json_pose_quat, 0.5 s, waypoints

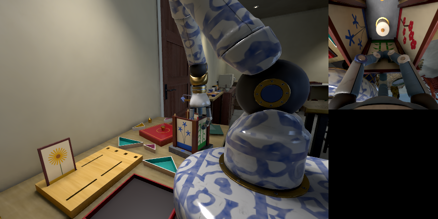R 265 -275 139, -6 0 -100, -69 -72 4, 0, tips 0 -7 146, 6 2 146, -10 6 146. Base. Camera 93 342 364, 49 -84 -23, -87 -49 -3
{"arm": {"position": [0.265, -0.275, 0.139], "rotation": [0.012, 0.927, -0.375, -0.029], "gripper": 0.000, "thumb": [0.000, -0.007, 0.146], "index": [0.006, 0.002, 0.146], "middle": [-0.010, 0.006, 0.146]}, "base": [0.000, 0.000, 0.000]}

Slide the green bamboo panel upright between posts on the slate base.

{"arm": {"position": [0.265, -0.275, 0.138], "rotation": [0.013, 0.927, -0.374, -0.029], "gripper": 0.009, "thumb": [0.000, -0.012, 0.146], "index": [0.009, 0.004, 0.147], "middle": [-0.014, 0.008, 0.147]}}
